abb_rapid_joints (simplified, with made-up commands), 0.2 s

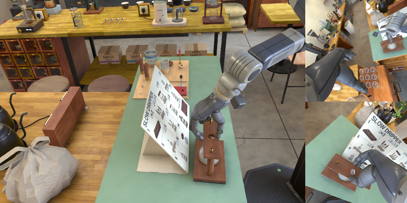R joints -62 77 79 43 -91 -66 47, 568 138 1051, -14 11 -98, 91 -37 -17, 34, tips 16 22 124, 23 71 125, 7 71 125, -10 43 56, -22 42 50. L joints 92 94 -42 110 98 -98 22, 361 369 1349, 0 0 -100, -100 0 0, 96, tips 15 12 123, 21 -106 124, 4 -106 125, -13 -107 122, -28 -104 102. Torso joints 736. Base. Camera 827 661 1613, -14 -79 -60, -97 24 -8
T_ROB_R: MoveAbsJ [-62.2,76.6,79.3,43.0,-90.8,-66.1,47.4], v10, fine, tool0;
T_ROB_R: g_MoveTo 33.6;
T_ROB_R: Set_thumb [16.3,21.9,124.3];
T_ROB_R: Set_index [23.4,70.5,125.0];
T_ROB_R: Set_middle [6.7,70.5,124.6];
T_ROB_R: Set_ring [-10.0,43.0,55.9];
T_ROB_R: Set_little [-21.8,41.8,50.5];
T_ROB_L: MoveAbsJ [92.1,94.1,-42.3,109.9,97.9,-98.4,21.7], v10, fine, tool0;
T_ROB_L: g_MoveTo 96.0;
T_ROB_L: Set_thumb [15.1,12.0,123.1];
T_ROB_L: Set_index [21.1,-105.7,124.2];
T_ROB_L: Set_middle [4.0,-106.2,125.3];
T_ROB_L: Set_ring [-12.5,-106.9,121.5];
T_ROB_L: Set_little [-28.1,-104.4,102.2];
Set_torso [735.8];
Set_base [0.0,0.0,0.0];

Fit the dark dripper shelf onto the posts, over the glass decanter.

T_ROB_R: MoveAbsJ [-61.3,76.8,79.4,41.7,-91.0,-66.8,48.1], v30, fine, tool0;
T_ROB_R: g_MoveTo 32.7;
T_ROB_R: Set_thumb [16.3,20.4,124.3];
T_ROB_R: Set_index [23.3,70.6,125.0];
T_ROB_R: Set_middle [6.6,70.6,124.7];
T_ROB_R: Set_ring [-10.1,43.3,55.8];
T_ROB_R: Set_little [-21.4,41.8,50.5];
T_ROB_L: MoveAbsJ [92.0,94.1,-42.3,109.8,97.9,-98.4,21.7], v10, fine, tool0;
